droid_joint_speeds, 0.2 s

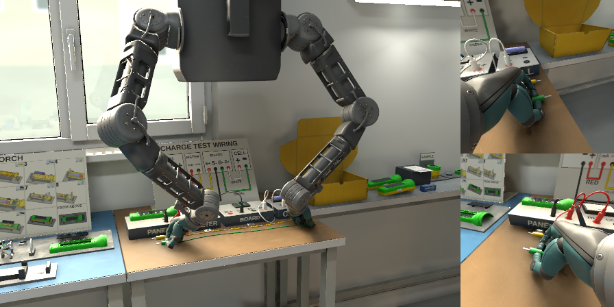R joints 38 24 -125 85 -107 72 93, 51 -232 -6, -2 -52 -85, -100 2 0, 0, tips 19 36 104, 19 58 105, 6 45 63, -10 43 56. L joints 17 37 -97 88 -128 86 82, 46 284 -5, -1 52 -85, 100 1 -1, 0, tips 19 -34 106, 19 -56 107, 6 -43 68, -10 -41 60. Torso joints 532. Base. Camera 1320 -422 543, -93 30 -19, 31 95 -2

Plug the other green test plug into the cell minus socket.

[0.01, 0.01, 0.00, 0.03, 0.00, 0.01, 0.01, 1.00, 0.005, 0.019, -0.008, 0.005, -0.013, -0.009, 0.000, 0.000, 0.000, 0.000, 0.000, 0.000, 0.00, 0.01, 0.00, 0.03, 0.00, 0.01, 0.01, 1.00, 0.003, -0.015, -0.009, 0.004, 0.016, -0.011, 0.000, 0.000, -0.008, 0.000, -0.003, -0.007, 0.001, 0.000, 0.000, 0.00]
